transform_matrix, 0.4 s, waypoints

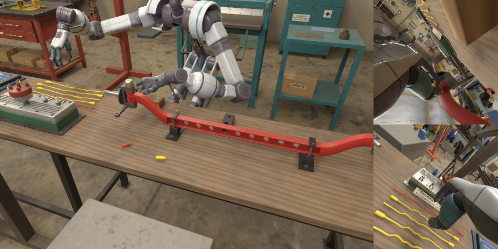R 825 -255 1023, 3 -6 -100, 93 37 0, 55, tips 21 21 153, 30 96 155, 6 96 154. L 732 249 958, 95 30 7, -31 95 0, 8, tips 22 -40 153, 30 -65 153, 5 -71 155. Base. Camera 1494 1160 1578, -64 -51 -58, -62 78 -1
right matrix: -0.368 0.929 0.028 0.825 0.927 0.369 -0.061 -0.255 -0.068 0.004 -0.998 1.023; gripper: 0.055; thumb: 0.021 0.021 0.153; index: 0.030 0.096 0.155; middle: 0.006 0.096 0.154
left matrix: 0.071 -0.306 0.949 0.732 0.023 0.952 0.305 0.249 -0.997 0.000 0.075 0.958; gripper: 0.008; thumb: 0.022 -0.040 0.153; index: 0.030 -0.065 0.153; middle: 0.005 -0.071 0.155
base: 0.000 0.000 0.000

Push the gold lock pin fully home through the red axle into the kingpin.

right matrix: -0.368 0.929 0.028 0.826 0.927 0.369 -0.061 -0.255 -0.067 0.003 -0.998 1.023; thumb: 0.021 0.020 0.153; index: 0.030 0.095 0.155
left matrix: 0.071 -0.305 0.950 0.758 0.023 0.952 0.304 0.258 -0.997 0.000 0.075 0.958; gripper: 0.000; thumb: 0.019 -0.055 0.148; index: 0.030 -0.061 0.152; middle: 0.007 -0.059 0.149
